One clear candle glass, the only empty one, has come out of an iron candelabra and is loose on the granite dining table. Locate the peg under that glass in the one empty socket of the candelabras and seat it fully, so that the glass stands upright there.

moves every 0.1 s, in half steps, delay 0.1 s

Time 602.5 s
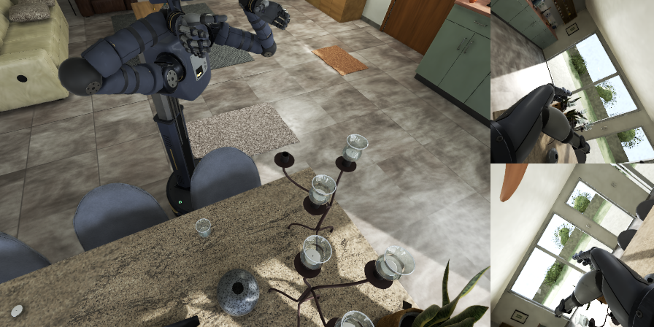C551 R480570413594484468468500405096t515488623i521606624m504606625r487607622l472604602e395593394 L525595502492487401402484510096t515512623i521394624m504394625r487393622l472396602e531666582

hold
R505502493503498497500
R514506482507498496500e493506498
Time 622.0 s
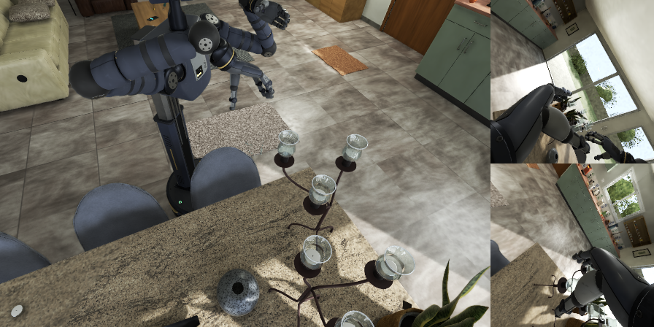C551 R503618406516596475585500553096t515488623i521606624m504606626r487606622l473602604e402594391 L525595502492487401402484510096t515512623i521394624m504394625r487393622l472396602e531667582

R500500500
hold
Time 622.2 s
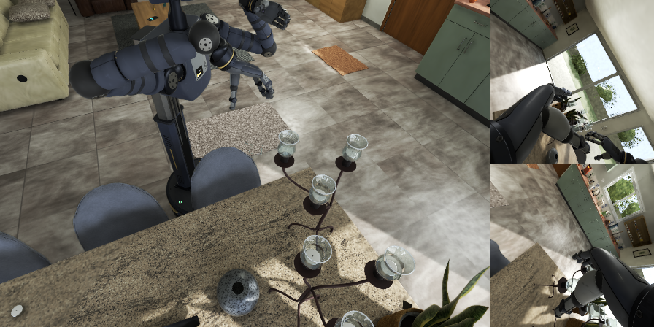C551 R503618406516596475585500553096t515488623i521606624m504606626r487606622l473602604e402594391 L525595502492487401402484510096t515512623i521394624m504394625r487393622l472396602e531667582

hold
hold
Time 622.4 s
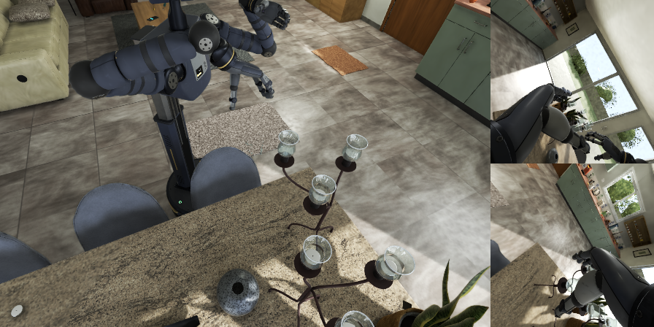C551 R503618406516596475585500553096t515488623i521606624m504606626r487606622l473602604e402594391 L525595502492487401402484510096t515512623i521394624m504394625r487393622l472396602e531666582

hold
hold
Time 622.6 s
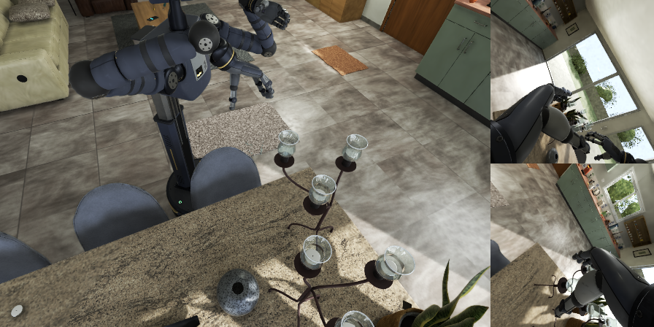C551 R503618406516596475585500553096t515488623i521606624m504606626r487606622l473602604e402594391 L525595502492487401402484510096t515512623i521394624m504394625r487393622l472396602e531666582

hold
hold
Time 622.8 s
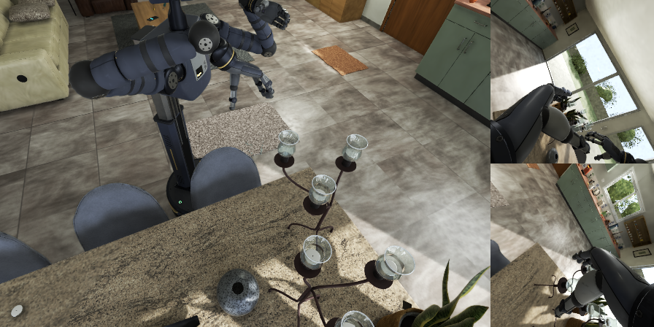C551 R503618406516596475585500553096t515488623i521606624m504606626r487606622l473602604e402594391 L525595502492487401402484510096t515512623i521394624m504394625r487393622l472396602e531666582

done
